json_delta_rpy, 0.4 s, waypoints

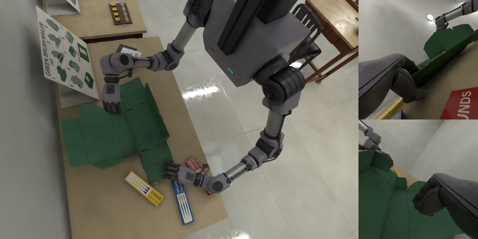R 509 -124 917, 20 37 -91, 41 81 42, 0, tips 13 42 122, 21 50 126, 5 51 126, -11 51 122, -29 52 109. L 430 215 816, 50 -61 -62, -38 48 -79, 39, tips 15 -20 124, 23 -74 126, 5 -74 125, -13 -75 121, -34 -75 109. Base. Camera 585 268 1718, -35 -24 -91, -82 55 17

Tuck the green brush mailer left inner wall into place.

{"right": {"position": {"x": -76.4, "y": 49.0, "z": -65.5}, "rotation": {"roll": 0.0, "pitch": 0.1, "yaw": 12.2}, "thumb": {"thumb_x": 0.7, "thumb_y": -0.1, "thumb_z": -0.6}, "index": {"index_x": 0.0, "index_y": 1.0, "index_z": 0.0}, "middle": {"middle_x": 0.0, "middle_y": -0.8, "middle_z": -0.6}, "ring": {"ring_x": -0.5, "ring_y": 0.1, "ring_z": 0.0}, "little": {"little_x": -0.1, "little_y": 0.0, "little_z": 0.0}}, "left": {"position": {"x": -0.2, "y": -0.2, "z": 0.3}, "thumb": {"thumb_x": 0.1, "thumb_y": -0.1, "thumb_z": 0.0}, "index": {"index_x": 0.4, "index_y": 0.0, "index_z": 0.0}, "middle": {"middle_x": 0.0, "middle_y": 0.9, "middle_z": 0.0}, "ring": {"ring_x": 0.4, "ring_y": -0.1, "ring_z": 0.0}, "little": {"little_x": -0.1, "little_y": 0.1, "little_z": -0.2}}, "base": {"forward": 0.0, "left": -0.1, "turn_left": 0.0}}
